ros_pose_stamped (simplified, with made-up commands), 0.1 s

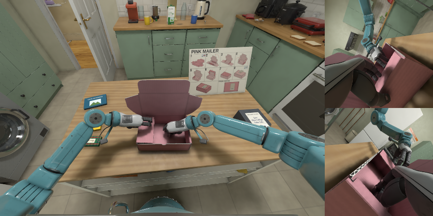R 451 -35 816, 17 26 -95, -2 96 26, 0, tips 12 43 121, 23 47 124, 4 50 125. L 465 95 879, 38 -30 -88, -1 95 -32, 49, tips 14 -15 124, 21 -79 125, 4 -78 125. Base. Head 0 49. Camera 139 0 1379, 66 0 -75, 0 -100 0
right_pose: {position: {x: 0.4514, y: -0.0345, z: 0.8163}, orientation: {x: 0.002, y: 0.987, z: 0.134, w: 0.084}}
right_gripper: {position: 0.0000}
right_thumb: {thumb_x: 0.0119, thumb_y: 0.0426, thumb_z: 0.1206}
right_index: {index_x: 0.0228, index_y: 0.0466, index_z: 0.1244}
right_middle: {middle_x: 0.0036, middle_y: 0.0502, middle_z: 0.1254}
left_pose: {position: {x: 0.4649, y: 0.0952, z: 0.8793}, orientation: {x: -0.034, y: 0.968, z: -0.160, w: 0.190}}
left_gripper: {position: 0.0489}
left_thumb: {thumb_x: 0.0142, thumb_y: -0.0149, thumb_z: 0.1243}
left_index: {index_x: 0.0210, index_y: -0.0794, index_z: 0.1252}
left_middle: {middle_x: 0.0041, middle_y: -0.0782, middle_z: 0.1253}
base: {forward: 0.0000, left: 0.0000, turn_left: 0.000}
head: {pan: 0.000, tilt: 0.849}

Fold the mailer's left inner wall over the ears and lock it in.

right_pose: {position: {x: 0.4497, y: -0.0361, z: 0.8095}, orientation: {x: 0.001, y: 0.988, z: 0.129, w: 0.083}}
right_thumb: {thumb_x: 0.0122, thumb_y: 0.0428, thumb_z: 0.1210}
right_index: {index_x: 0.0247, index_y: 0.0515, index_z: 0.1258}
right_middle: {middle_x: 0.0039, middle_y: 0.0489, middle_z: 0.1252}
left_pose: {position: {x: 0.4659, y: 0.0935, z: 0.8717}, orientation: {x: -0.019, y: 0.978, z: -0.083, w: 0.193}}
left_gripper: {position: 0.0479}
left_thumb: {thumb_x: 0.0153, thumb_y: -0.0153, thumb_z: 0.1241}
left_index: {index_x: 0.0210, index_y: -0.0787, index_z: 0.1252}
base: {forward: -0.0001, left: 0.0000, turn_left: 0.000}
